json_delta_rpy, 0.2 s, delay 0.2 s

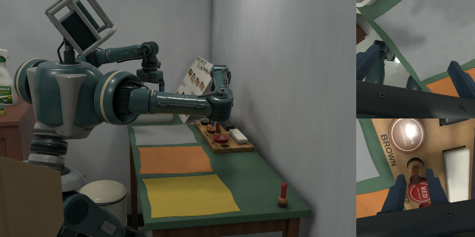R 492 -337 78, 1 0 -100, 70 -71 1, 32. L 414 -45 155, 0 0 -100, 0 -100 0, 110. Base. Camera -925 -1114 584, 79 54 -29, 57 -82 1

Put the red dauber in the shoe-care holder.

{"right": {"position": {"x": -24.7, "y": -29.1, "z": 3.6}}}
